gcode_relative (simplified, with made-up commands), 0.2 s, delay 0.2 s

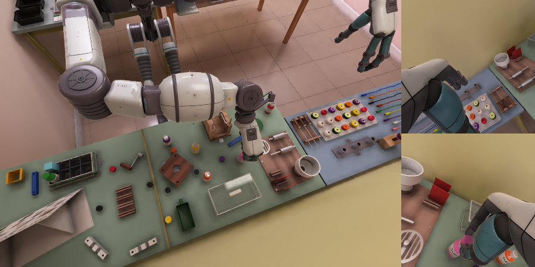R 782 250 98, 0 0 -100, 100 -9 0, 8, tips 21 39 153, 23 79 155, 9 56 79. L 599 660 324, 0 0 -100, -100 0 0, 119, tips 22 14 152, 30 -130 154, 6 -130 154. Base. Camera 957 14 767, -41 12 -91, 27 96 0

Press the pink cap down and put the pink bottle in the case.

T1 G91 G1 X-0.6 Y-1.1 Z-3.2 A0.0 B0.0 C0.0 S0.0
T1 M100 (thumb) 1.6 4.8 -1.3
T1 M100 (index) 1.0 -4.3 -1.1
